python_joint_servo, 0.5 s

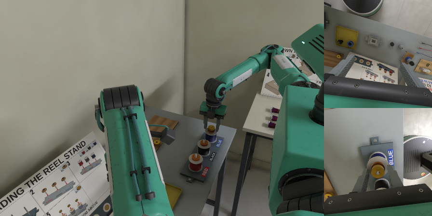R joints 91 76 -99 135 -96 83 153, 395 -325 894, 0 0 -100, -100 5 0, 44. L joints 137 57 -110 114 120 -98 55, 464 285 1168, 0 0 -100, 0 100 0, 110. Torso joints 589. Base. Camera 228 643 1644, 33 -77 -55, -93 -37 -3
right.servo_j([1.581, 1.319, -1.734, 2.352, -1.678, 1.456, 2.662])
right.gripper.move(0.044)
left.servo_j([2.388, 0.988, -1.928, 1.987, 2.100, -1.711, 0.957])
left.gripper.move(0.110)
torso.move(0.589)
base.move(0.000, 0.000, 0.000)

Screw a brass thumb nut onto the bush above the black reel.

right.servo_j([1.695, 1.263, -1.730, 2.307, -1.572, 1.509, 1.756])
left.servo_j([2.377, 0.989, -1.912, 1.983, 2.098, -1.720, 0.959])
torso.move(0.587)
